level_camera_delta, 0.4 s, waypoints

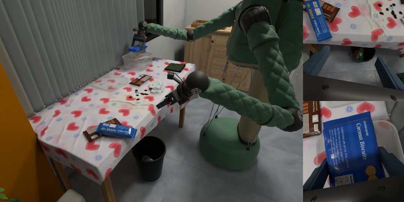R -143 512 1659, -28 80 -53, -88 0 47, 91. L 55 479 730, -52 71 47, 67 0 74, 89. Base. Camera 1430, -1 54 84, 100 3 0

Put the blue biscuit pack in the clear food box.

R499510500500502500498 B500500500
